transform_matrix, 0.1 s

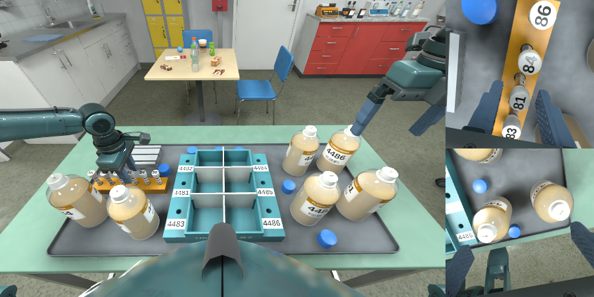R 382 -329 315, 0 0 -100, -1 -100 0, 110. L 443 292 85, 0 0 -100, -100 -1 0, 38. Base. Head 0 45. Camera 111 0 530, 71 0 -71, 0 -100 0
right matrix: 1.000 -0.006 -0.001 0.382 -0.006 -1.000 -0.002 -0.329 -0.001 0.002 -1.000 0.315; gripper: 0.110
left matrix: 0.007 -1.000 -0.001 0.443 -1.000 -0.007 0.003 0.292 -0.003 0.001 -1.000 0.085; gripper: 0.038
base: 0.000 0.000 0.000
head: -0.001 0.785

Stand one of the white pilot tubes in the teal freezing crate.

left gripper: 0.016
